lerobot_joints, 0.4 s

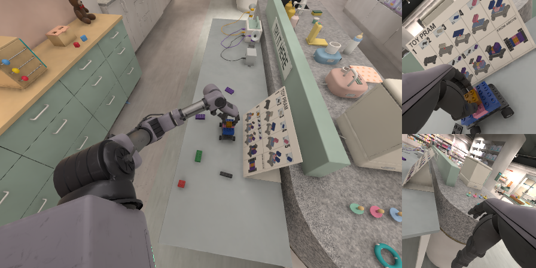R joints -33 81 136 31 -29 52, 412 -302 191, 11 24 -96, 94 30 18, 96, tips 15 -12 123, 26 105 124, 5 106 125, -16 106 122, -40 102 103. L joints 12 45 91 63 -69 -26, 522 475 99, 1 -4 -100, -90 44 -2, 26, tips 15 -27 124, 22 -68 125, 5 -68 125, -12 -43 55, -28 -40 50. Torso joints 520. Base. Head 68 57. Camera 186 65 770, 20 50 -84, 93 -37 0
{"right_j1.pos": -33.1, "right_j2.pos": 81.3, "right_j3.pos": 136.2, "right_j4.pos": 31.5, "right_j5.pos": -29.4, "right_j6.pos": 52.3, "right_grip.pos": 100, "right_thumb_x.pos": 15.0, "right_thumb_y.pos": -12.1, "right_thumb_z.pos": 123.1, "right_index_x.pos": 25.9, "right_index_y.pos": 105.4, "right_index_z.pos": 124.4, "right_middle_x.pos": 5.0, "right_middle_y.pos": 106.3, "right_middle_z.pos": 125.3, "right_ring_x.pos": -16.1, "right_ring_y.pos": 106.2, "right_ring_z.pos": 121.7, "right_little_x.pos": -39.7, "right_little_y.pos": 102.0, "right_little_z.pos": 103.2, "left_j1.pos": 12.5, "left_j2.pos": 44.8, "left_j3.pos": 90.9, "left_j4.pos": 63.2, "left_j5.pos": -69.2, "left_j6.pos": -26.2, "left_grip.pos": 27, "left_thumb_x.pos": 15.1, "left_thumb_y.pos": -27.3, "left_thumb_z.pos": 123.9, "left_index_x.pos": 22.4, "left_index_y.pos": -68.3, "left_index_z.pos": 125.5, "left_middle_x.pos": 5.0, "left_middle_y.pos": -68.4, "left_middle_z.pos": 124.7, "left_ring_x.pos": -11.8, "left_ring_y.pos": -43.1, "left_ring_z.pos": 55.5, "left_little_x.pos": -27.8, "left_little_y.pos": -40.3, "left_little_z.pos": 50.4, "t1.pos": 519.7, "forward.pos": 0.0, "left.pos": 0.0, "turn_left.pos": 0.0, "pan.pos": 68.2, "tilt.pos": 57.2}

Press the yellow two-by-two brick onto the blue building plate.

{"right_j1.pos": -33.0, "right_j2.pos": 81.1, "right_j3.pos": 136.3, "right_j4.pos": 31.6, "right_j5.pos": -29.6, "right_j6.pos": 52.1, "right_grip.pos": 100, "right_thumb_x.pos": 15.0, "right_thumb_y.pos": -12.0, "right_thumb_z.pos": 123.1, "right_index_x.pos": 25.9, "right_index_y.pos": 105.4, "right_index_z.pos": 124.4, "right_middle_x.pos": 5.0, "right_middle_y.pos": 106.3, "right_middle_z.pos": 125.3, "right_ring_x.pos": -16.1, "right_ring_y.pos": 106.2, "right_ring_z.pos": 121.8, "right_little_x.pos": -39.7, "right_little_y.pos": 102.0, "right_little_z.pos": 103.2, "left_j1.pos": 12.2, "left_j2.pos": 45.1, "left_j3.pos": 91.3, "left_j4.pos": 63.4, "left_j5.pos": -69.2, "left_j6.pos": -25.9, "left_grip.pos": 30, "left_thumb_x.pos": 15.1, "left_thumb_y.pos": -25.5, "left_thumb_z.pos": 124.0, "left_index_x.pos": 22.5, "left_index_y.pos": -70.1, "left_index_z.pos": 125.5, "left_middle_x.pos": 5.0, "left_middle_y.pos": -69.3, "left_middle_z.pos": 124.6, "left_ring_x.pos": -11.7, "left_ring_y.pos": -43.2, "left_ring_z.pos": 55.4, "left_little_x.pos": -27.5, "left_little_y.pos": -39.9, "left_little_z.pos": 50.8, "t1.pos": 519.7, "forward.pos": 0.0, "left.pos": 0.0, "turn_left.pos": 0.0, "pan.pos": 68.1, "tilt.pos": 57.2}
